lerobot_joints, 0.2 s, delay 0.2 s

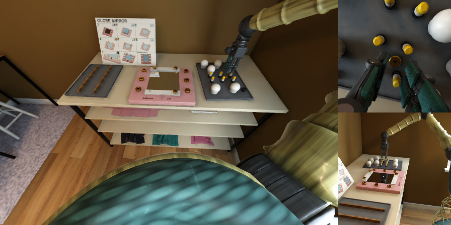R joints 159 47 -7 98 -48 -58 -71, 653 -620 85, 0 0 -100, 95 -31 0, 30. Torso joints 460. Base. Head -19 52. Camera 121 -25 521, 58 -20 -79, -33 -95 0
{"j1.pos": 159.3, "j2.pos": 46.8, "j3.pos": -7.0, "j4.pos": 98.2, "j5.pos": -47.7, "j6.pos": -58.3, "j7.pos": -70.6, "grip.pos": 27, "t1.pos": 460.4, "forward.pos": 0.0, "left.pos": 0.0, "turn_left.pos": 0.0, "pan.pos": -19.1, "tilt.pos": 52.3}

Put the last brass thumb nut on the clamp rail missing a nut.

{"j1.pos": 158.4, "j2.pos": 47.4, "j3.pos": -6.7, "j4.pos": 98.3, "j5.pos": -48.6, "j6.pos": -57.5, "j7.pos": -70.1, "grip.pos": 27, "t1.pos": 459.9, "forward.pos": 0.1, "left.pos": 0.0, "turn_left.pos": 0.0, "pan.pos": -19.0, "tilt.pos": 52.3}
